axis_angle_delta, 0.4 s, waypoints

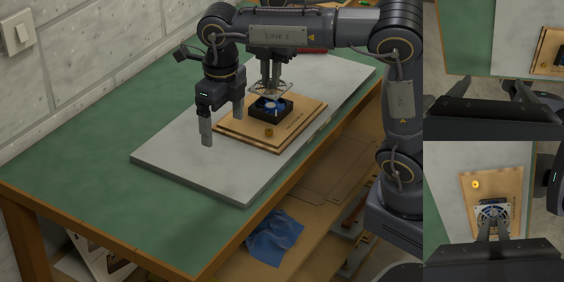R 441 195 125, 0 0 -100, -99 -16 0, 16. L 332 470 190, 0 0 -100, 17 -99 0, 100. Base. Camera -466 1275 986, 58 -56 -59, -71 -70 -4

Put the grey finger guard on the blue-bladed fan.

right position: -0.1 -0.1 -2.7; gripper: 0.0
left position: 0.0 0.0 0.0
base: 0.0 0.0 0.0
